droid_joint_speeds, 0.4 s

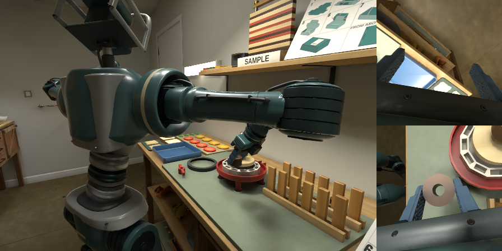R joints 84 100 -97 129 -70 55 -52, 321 -300 186, 19 54 -82, 94 -34 0, 47. L joints 147 84 -118 125 -68 110 -137, 302 359 353, 0 0 -100, 0 100 0, 110. Torso joints 489. Base. Camera -351 -561 461, 80 56 -20, 57 -82 -2

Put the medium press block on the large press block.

[0.26, -0.60, 0.48, -0.41, 0.06, 0.41, 0.71, 0.67, 0.00, 0.00, 0.00, 0.00, 0.00, 0.00, 0.00, 0.00, 0.000, 0.000, 0.000, 0.000]
